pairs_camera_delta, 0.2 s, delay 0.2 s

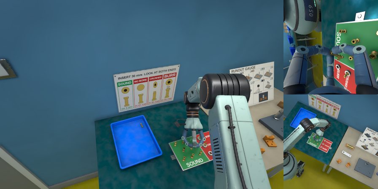R 261 266 693, -2 99 -17, 28 17 94, 8, tips 0 -11 130, 12 5 132, -11 5 132. Base. Camera 732, 0 -78 -63

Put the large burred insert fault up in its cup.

position x=+84 y=+16 z=+8 rotation rx=-14.1 ry=-12.6 rz=+3.0 grip=-8 thumb thumb_x=+0 thumb_y=+1 thumb_z=+0 index index_x=-5 index_y=-1 index_z=-3 middle middle_x=+6 middle_y=-1 middle_z=-3
